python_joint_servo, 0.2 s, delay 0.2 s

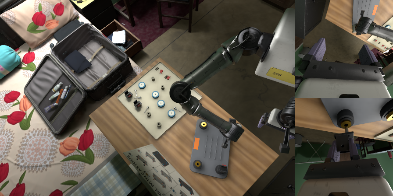R joints 70 36 -110 116 88 -81 -113, 290 -152 105, -48 -13 -87, 25 -97 0, 27. L joints 106 16 -83 114 109 -94 100, 369 -18 465, 0 0 -100, 0 -100 0, 94. Torso joints 462. Base. Camera 753 -222 1299, -31 -33 -89, -48 87 -15
right.servo_j([1.219, 0.629, -1.917, 2.027, 1.541, -1.410, -1.976])
right.gripper.move(0.027)
left.servo_j([1.853, 0.277, -1.449, 1.986, 1.900, -1.638, 1.737])
left.gripper.move(0.094)
torso.move(0.462)
base.move(0.000, 0.000, 0.000)

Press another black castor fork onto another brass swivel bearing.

right.servo_j([1.201, 0.625, -1.924, 2.010, 1.519, -1.394, -1.995])
right.gripper.move(0.000)
